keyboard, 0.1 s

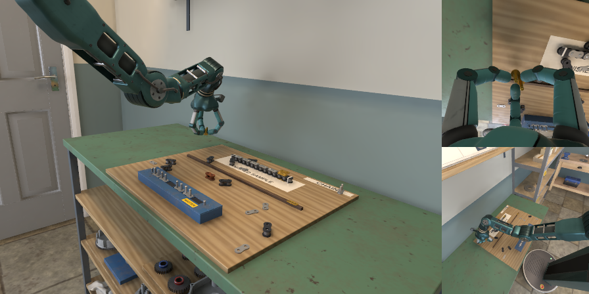R -49 279 1051, 2 100 3, 34 2 -94, 19, tips 0 -17 135, 16 9 136, -15 9 136. Base. Camera 368, 1 30 96, 100 -3 0

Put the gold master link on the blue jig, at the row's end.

> r9 s2 i4 q4 l4 x15
